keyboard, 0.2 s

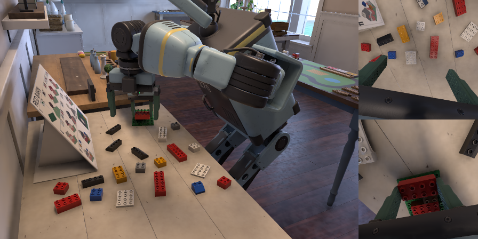R -146 508 1084, 0 100 -1, -100 0 -9, 62. L -115 322 691, 0 100 0, 99 0 -11, 110. Base. Camera 561, 1 44 90, 100 -3 0

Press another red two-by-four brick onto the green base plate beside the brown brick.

R> a1 f8 w4 x10
